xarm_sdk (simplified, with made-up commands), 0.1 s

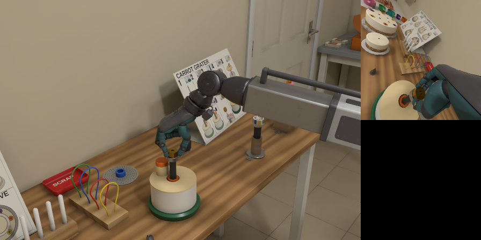R 763 222 1067, -1 0 -100, 80 60 0, 21, tips 15 29 121, 24 65 123, 6 65 123, -9 30 73, -17 31 64. Base. Camera 131 945 1635, 57 -69 -44, -77 -63 -2
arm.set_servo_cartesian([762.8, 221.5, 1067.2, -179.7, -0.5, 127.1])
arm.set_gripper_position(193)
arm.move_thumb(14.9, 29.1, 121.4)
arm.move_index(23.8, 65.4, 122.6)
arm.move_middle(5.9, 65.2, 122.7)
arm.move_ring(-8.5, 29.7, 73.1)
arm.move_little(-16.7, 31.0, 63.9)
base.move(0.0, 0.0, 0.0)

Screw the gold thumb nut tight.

arm.set_servo_cartesian([763.3, 222.4, 1067.1, -180.2, -0.1, 97.6])
arm.set_gripper_position(54)
arm.move_thumb(18.9, 57.1, 109.4)
arm.move_index(22.1, 52.0, 118.4)
arm.move_middle(5.9, 49.2, 115.7)
arm.move_ring(-8.5, 28.7, 69.1)
arm.move_little(-15.7, 30.0, 59.9)
base.move(-0.2, 0.0, 0.0)
